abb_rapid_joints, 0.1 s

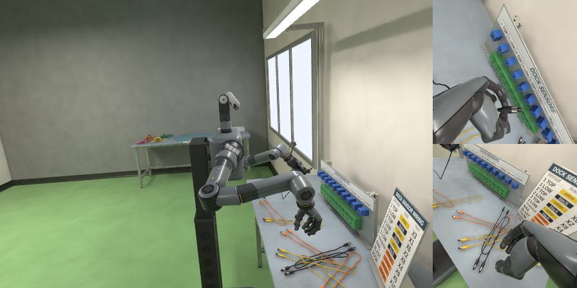R joints -33 63 36 119 92 -87 -9, 335 -470 244, -38 17 -91, 89 34 -31, 24, tips 17 26 124, 25 67 125, 6 67 125, -14 67 121. L joints 5 43 -26 135 27 -69 146, 530 109 274, 47 -82 -32, -42 -52 74, 0, tips 15 -34 107, 25 -56 109, 6 -45 64, -14 -42 56. Torso joints 812. Base. Camera 71 -1491 849, -5 98 -22, 100 4 -9
T_ROB_R: MoveAbsJ [-33.0,62.9,36.0,118.6,92.3,-86.6,-9.2], vmax, fine, tool0;
T_ROB_R: g_MoveTo 24.2;
T_ROB_R: Set_thumb [17.1,26.3,123.6];
T_ROB_R: Set_index [25.3,67.2,124.7];
T_ROB_R: Set_middle [5.6,66.8,125.0];
T_ROB_R: Set_ring [-14.4,67.3,121.2];
T_ROB_L: MoveAbsJ [4.7,42.5,-26.3,135.1,26.7,-68.8,146.4], vmax, fine, tool0;
T_ROB_L: g_MoveTo 0.2;
T_ROB_L: Set_thumb [14.7,-33.7,107.2];
T_ROB_L: Set_index [24.7,-55.5,109.0];
T_ROB_L: Set_middle [5.6,-45.3,63.6];
T_ROB_L: Set_ring [-13.5,-42.5,56.3];
Set_torso [811.7];
Set_base [0.0,0.0,0.0];

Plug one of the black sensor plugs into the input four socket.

T_ROB_R: MoveAbsJ [-32.9,63.0,35.9,118.5,92.3,-86.6,-9.2], vmax, fine, tool0;
T_ROB_R: g_MoveTo 24.4;
T_ROB_R: Set_thumb [17.1,26.1,123.7];
T_ROB_R: Set_index [25.0,67.3,124.8];
T_ROB_R: Set_ring [-14.8,67.2,121.2];
T_ROB_L: MoveAbsJ [10.7,37.3,-34.9,127.6,21.4,-82.5,154.3], vmax, fine, tool0;
T_ROB_L: Set_thumb [18.8,-46.3,101.4];
T_ROB_L: Set_index [23.7,-43.8,102.0];
T_ROB_L: Set_middle [5.6,-45.3,63.7];
T_ROB_L: Set_ring [-13.4,-42.1,57.0];
